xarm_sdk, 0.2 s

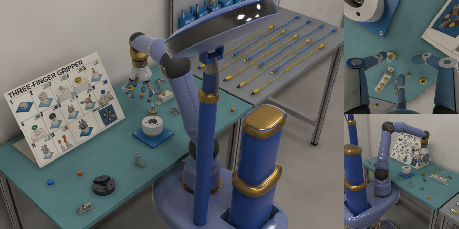R 457 -71 97, 0 0 -100, 100 1 0, 57, tips 0 -43 145, 29 17 135, -28 16 135. Base. Camera -679 967 1170, 54 -58 -61, -73 -68 1
arm.set_servo_cartesian([457.4, -70.7, 97.4, -179.7, 0.2, 90.8])
arm.set_gripper_position(341)
arm.move_thumb(0.0, -43.3, 145.3)
arm.move_index(29.1, 16.5, 135.3)
arm.move_middle(-28.4, 16.2, 134.5)
base.move(0.0, 0.0, 0.0)

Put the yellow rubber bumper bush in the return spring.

arm.set_servo_cartesian([484.1, -84.2, 91.6, -180.3, 0.3, 91.1])
arm.set_gripper_position(284)
arm.move_thumb(0.0, -32.3, 134.5)
arm.move_index(27.1, 16.0, 132.8)
arm.move_middle(-26.4, 15.2, 132.2)
base.move(0.1, 0.0, 0.0)
